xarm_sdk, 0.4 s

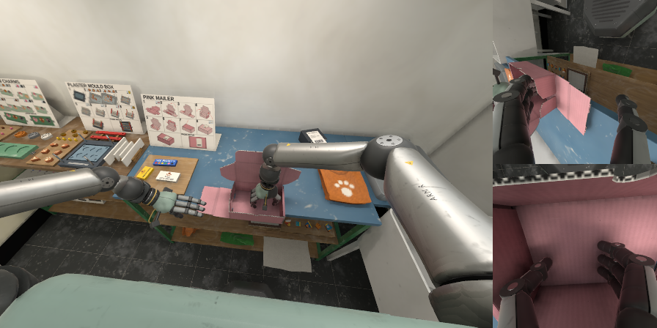R 507 -34 840, 1 0 -100, -1 100 0, 71, tips 0 -45 145, 23 42 146, 0 43 146, -23 44 146. L 397 269 901, 6 -65 -76, 2 76 -65, 126, tips 0 76 145, 23 -74 147, 0 -74 147, -23 -76 146. Base. Head 6 49. Camera 128 12 1540, 65 7 -75, 10 -99 0
right.set_servo_cartesian([507.4, -34.3, 839.8, 179.7, 0.5, -179.7])
right.set_gripper_position(477)
right.move_thumb(0.0, -45.0, 145.0)
right.move_index(23.0, 42.5, 145.7)
right.move_middle(0.0, 43.4, 146.0)
right.move_ring(-23.0, 43.5, 146.2)
left.set_servo_cartesian([397.0, 269.0, 900.8, -139.3, 3.2, -178.6])
left.set_gripper_position(850)
left.move_thumb(0.0, 75.8, 144.6)
left.move_index(23.0, -74.1, 146.6)
left.move_middle(0.0, -73.8, 146.8)
left.move_ring(-23.0, -75.5, 145.7)
base.move(0.0, 0.0, 0.0)
head.move(6.0, 48.9)

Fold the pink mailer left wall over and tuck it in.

right.set_servo_cartesian([506.7, -36.4, 828.7, 179.5, 0.3, -179.8])
right.move_thumb(0.0, -45.1, 145.7)
right.move_index(23.0, 44.3, 146.2)
right.move_middle(0.0, 43.7, 146.3)
right.move_ring(-23.0, 44.3, 146.6)
left.set_servo_cartesian([462.9, 231.0, 941.9, -144.0, 0.0, -180.9])
left.set_gripper_position(848)
left.move_thumb(0.0, 75.0, 145.4)
left.move_index(23.0, -73.8, 146.4)
left.move_middle(0.0, -74.2, 146.2)
left.move_ring(-23.0, -74.0, 145.9)
head.move(6.1, 48.9)
